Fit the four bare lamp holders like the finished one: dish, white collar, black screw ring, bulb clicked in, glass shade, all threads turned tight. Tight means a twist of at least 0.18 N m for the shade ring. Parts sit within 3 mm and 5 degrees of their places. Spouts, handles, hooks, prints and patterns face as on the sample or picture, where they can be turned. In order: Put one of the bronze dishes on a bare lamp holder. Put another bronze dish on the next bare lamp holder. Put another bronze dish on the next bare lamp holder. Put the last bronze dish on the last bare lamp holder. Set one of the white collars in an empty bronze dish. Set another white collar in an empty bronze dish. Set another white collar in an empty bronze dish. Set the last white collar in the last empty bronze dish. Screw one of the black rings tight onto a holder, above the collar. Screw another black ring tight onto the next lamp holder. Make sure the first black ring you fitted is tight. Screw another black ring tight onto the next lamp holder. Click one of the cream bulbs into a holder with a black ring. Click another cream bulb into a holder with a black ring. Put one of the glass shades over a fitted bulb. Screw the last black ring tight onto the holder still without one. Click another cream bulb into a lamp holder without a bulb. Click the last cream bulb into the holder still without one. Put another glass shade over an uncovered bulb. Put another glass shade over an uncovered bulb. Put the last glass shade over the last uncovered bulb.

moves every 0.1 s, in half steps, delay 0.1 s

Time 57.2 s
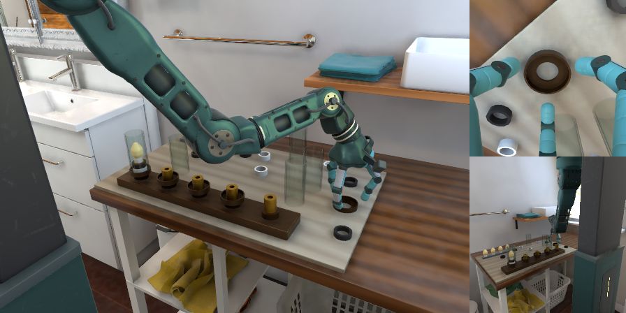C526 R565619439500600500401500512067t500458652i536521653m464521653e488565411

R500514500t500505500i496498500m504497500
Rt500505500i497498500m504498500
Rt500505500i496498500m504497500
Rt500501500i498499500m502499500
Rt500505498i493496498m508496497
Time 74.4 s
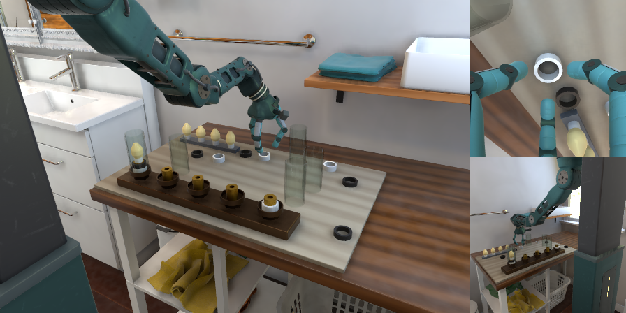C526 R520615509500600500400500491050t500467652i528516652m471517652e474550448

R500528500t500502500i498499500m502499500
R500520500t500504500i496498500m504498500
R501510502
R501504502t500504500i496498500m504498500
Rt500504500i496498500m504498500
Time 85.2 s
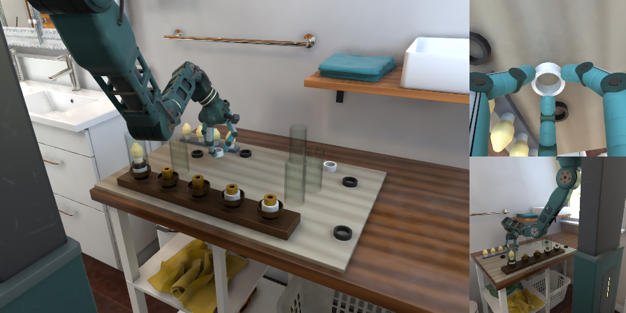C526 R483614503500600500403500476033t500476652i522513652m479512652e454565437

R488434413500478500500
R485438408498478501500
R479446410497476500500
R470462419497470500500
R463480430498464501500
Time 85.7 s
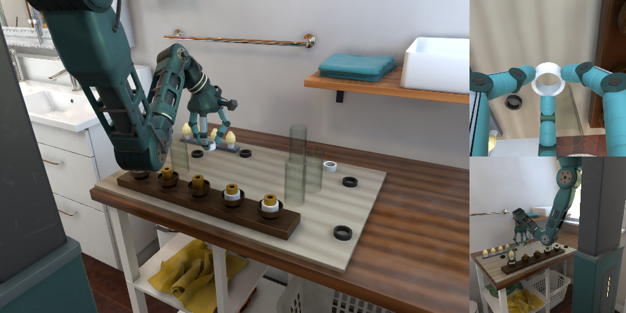C526 R479598481501600501410501457033t500476652i522513652m479512652e452574419

R455494439498462501500
R450502448498462501500
R436504453500462500500
R424506458500464500500
R423510466498472501500
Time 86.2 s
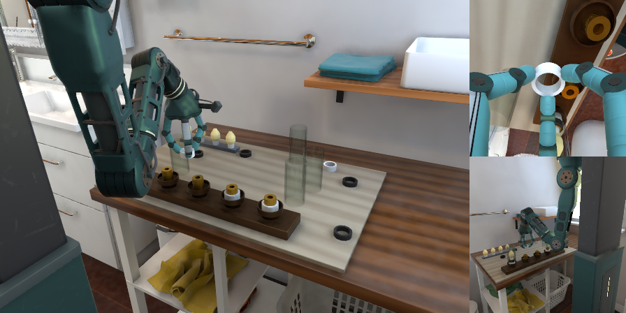C526 R464597466501600501430501428033t500476652i522513652m479512652e447579402

R434514477498480501500
R460520488
R484524495
R497518500
R500508500
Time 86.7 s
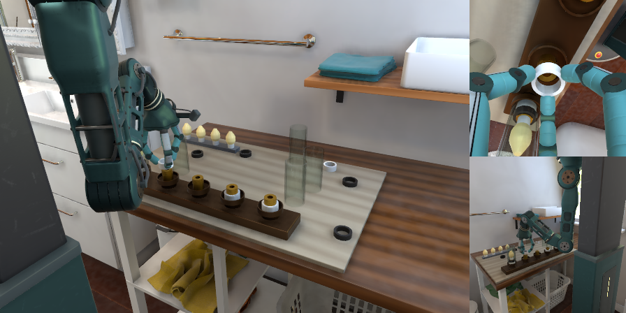C526 R453602461501600500439500421033t500476652i522513652m479512652e445580392

hold
hold
R501502502500498500500
R500504503
R500506503
R501506502
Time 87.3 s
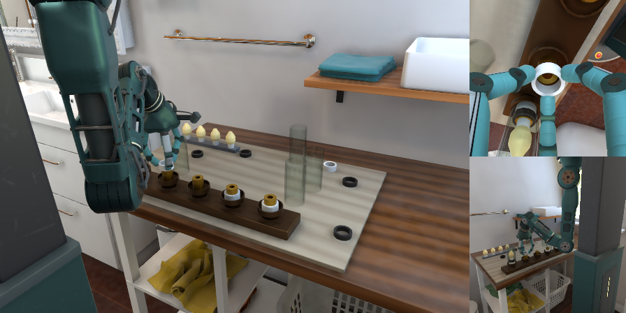C526 R453603461500600500440500420033t500476652i522513652m479512652e445580391

R500508500
R500510500
R500508500
hold
hold
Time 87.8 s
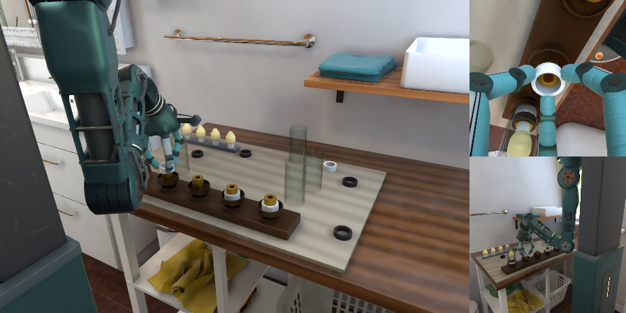C526 R453605462500600500440500420033t500476652i522513652m479512652e446580390

hold
R500506500
R500514500
R500520500
R499520498
R500516500
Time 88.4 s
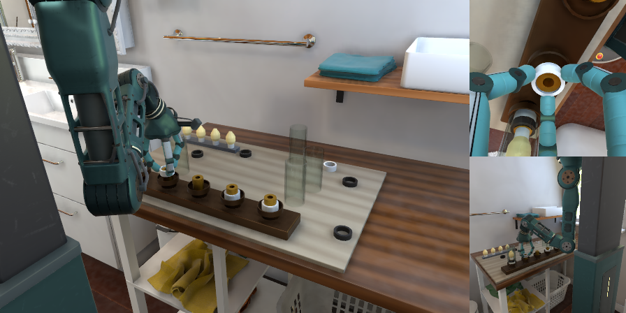C526 R453607462500600500440500420033t500476652i522513652m479512652e446580389

R500512500t500506498i493496497m508496497
Rt500502499i497499499m503498499
R500504500t500499500i501500500m499500500
Rt500499500i501501500m499501500
Rt500498500i502501500m498501500
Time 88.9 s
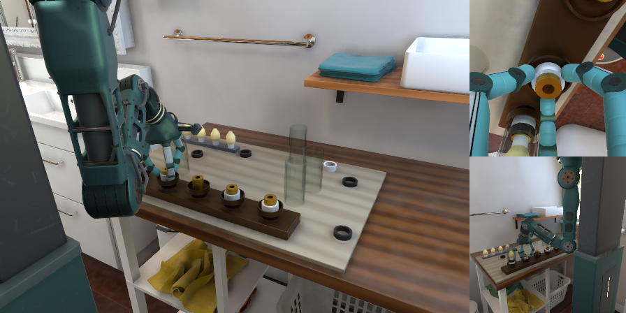C526 R453610462500600500440500420034t500475652i522513652m478513652e446580387

Rt500497500i502501500m498501500
Rt500493500i504503500m495503500
Rt500492500m493504500
Rt500494501i504503501m493504501
R500498500t500498501i505503501m493504501
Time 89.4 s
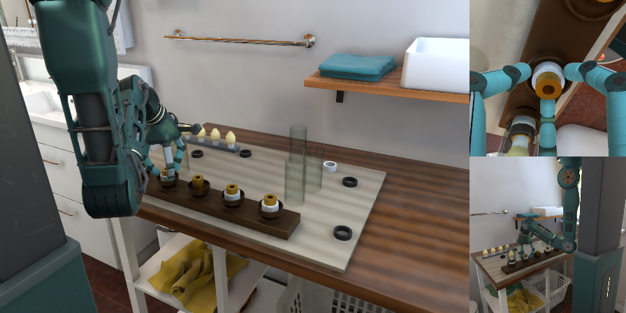C526 R453610462500600500440500420042t500469652i525514652m476514651e446580387

R500486500i505503501m494503501
R503470498t500501500i503502501m499501501
R511448489i500500501m501499500
R526434478i499499500m503499500
R546434472500502500500
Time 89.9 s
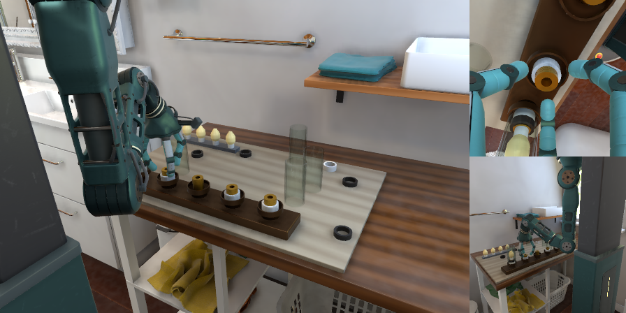C526 R453606461500600500440500420052t500467653i530517653m469518653e446580389

R564444471500504500500
R577458491500508500500
R585470515499510498500
R588486533497512500500
R590500541499516498500
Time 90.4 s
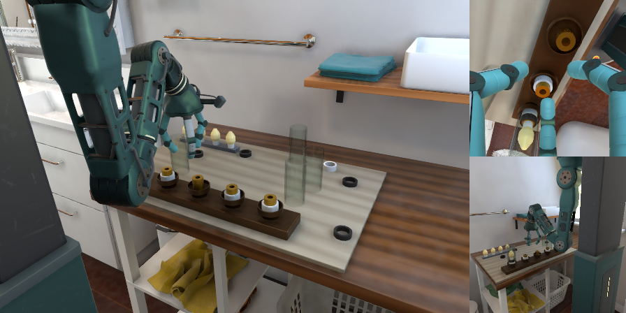C526 R471591457500600501436500423049t500467653i529517653m471517653e448579398

R592512540499516498500
R589518537500514500500
R587524537502510499500
R582530538
R573530535
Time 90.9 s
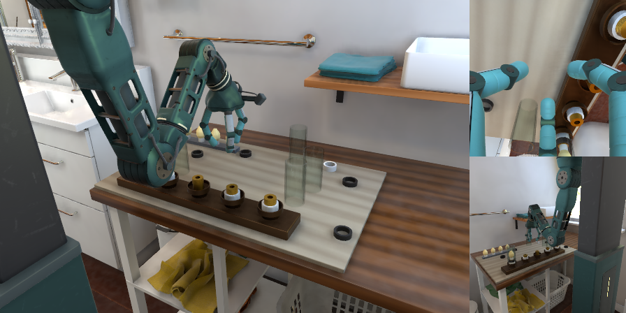C526 R495594467499600499427499432049t500467653i529517653m471516653e457576410

R557524532
R540518522
R524512514
R512506506502502499500
hold
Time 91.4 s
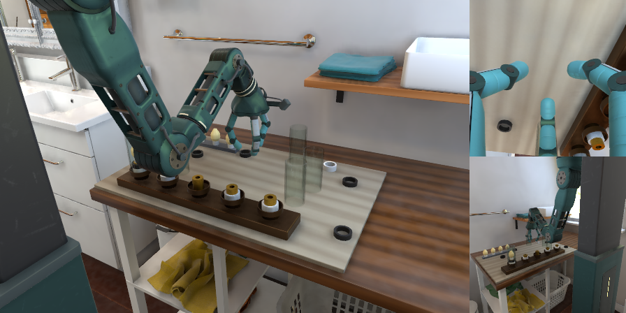C526 R509599474500600500427499432049t500467653i529517653m471516653e463574415

hold
hold
R498504501
R500518500e500518500
R499534498e500536500
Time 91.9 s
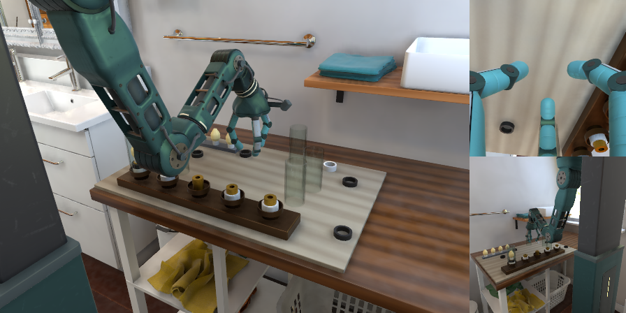C526 R509600475500600500426500433049t500467653i529517653m471516653e463574415

R499548498e499546498
R501550502e499544498
R500548500e499542498
R500538500e501540502
R500522500e504534505
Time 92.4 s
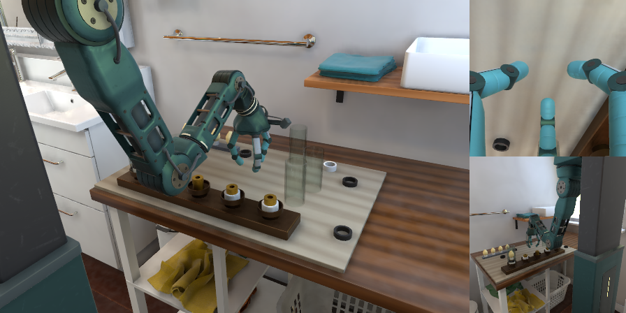C526 R509613474500600500426500433049t500467653i529517653m471516653e463585414

hold
R500500500
hold
hold
hold
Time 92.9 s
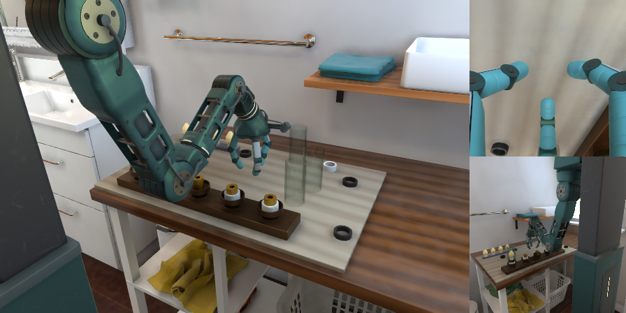C526 R509614474500600500426500433049t500467653i529517653m471516653e463589415

R511490504500502500500
R526478508500506500500
R545462513500512500500
R562450518500516500500
R573442519500520500500
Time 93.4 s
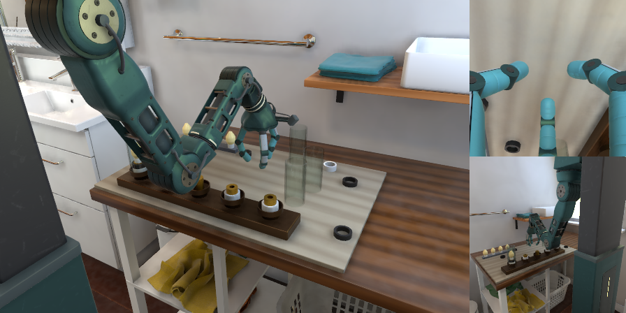C526 R516609477500600500422500437049t500467653i529517653m471516653e467586419

R580442519500520500500
R586446517500518500500
R592452515500514500500
R594462511499508498500
R596472507500504497500
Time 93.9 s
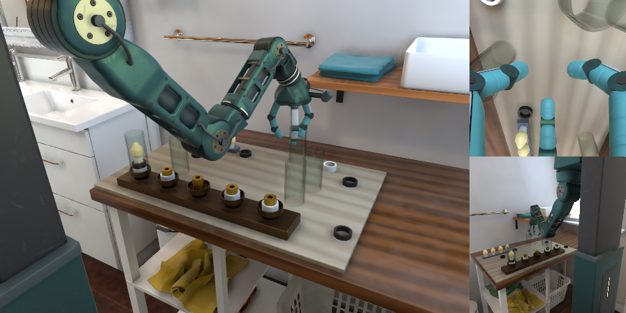C526 R539595481499600500413499450049t500467653i529517653m471516653e484573431

R596492497
R591516487502502499500
R575546480500504500500
R557568479502506499500
R535578490502502499500
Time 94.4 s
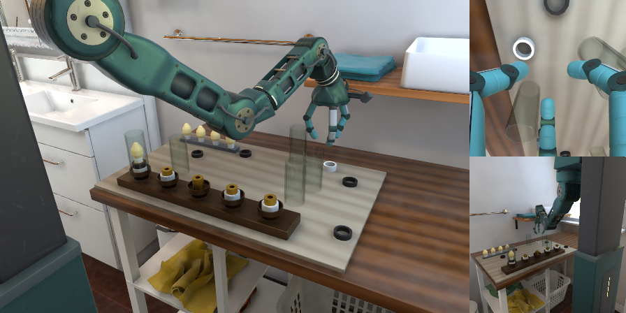C526 R562598478499600499412499453049t500467653i529517653m471516653e498562432

R520572510500498497500
R507552532500492497500
R500536548502490499500
R499524544502490499500
R498518530
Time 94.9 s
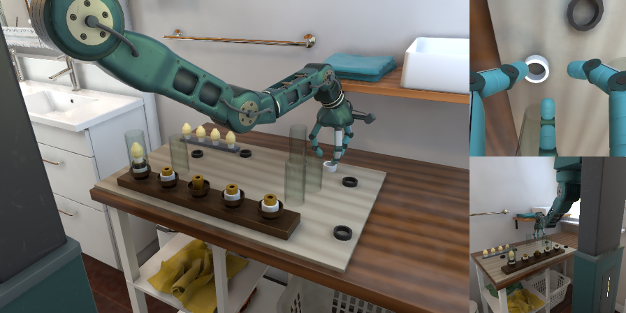C526 R566613485500600500414500449049t500467653i529517653m471516653e500559433

hold
R500502503500498500500
R500500500
R500500500500500500500
R500504500
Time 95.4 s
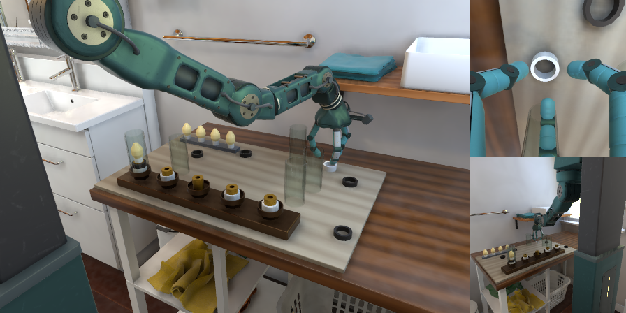C526 R566615487500600500415500447049t500467653i529517653m471516653e500556435

R501512502
R504522502
R504528502
R504526502t500503500i497498500m503498500
R501518502t500502499i497498499m503498499
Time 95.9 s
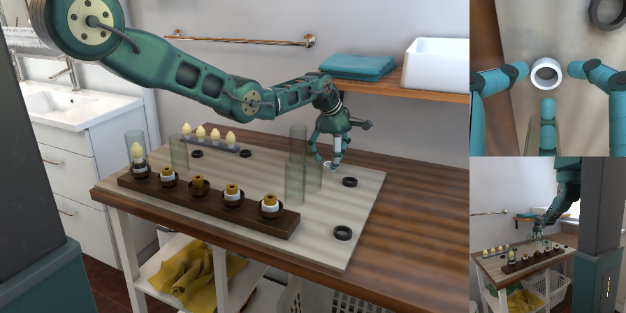C526 R566620488500600500415500447049t500467653i529517653m472516653e501555436

R500510500t500506499i493496498m507496498
R500506500t500504500i496498500m503498500
Ri497498501m503498501
Rt500503501i498499501m502499501
Rt500504500i496498500m504498500
